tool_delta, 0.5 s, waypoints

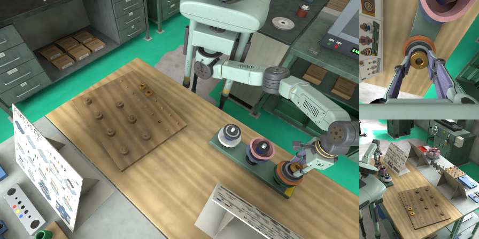R 470 669 261, 0 100 0, 33 0 94, 38. Base. Camera 835, 4 82 57, 100 -5 0

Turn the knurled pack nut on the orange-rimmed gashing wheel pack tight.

R501499501500501606489 B500500500
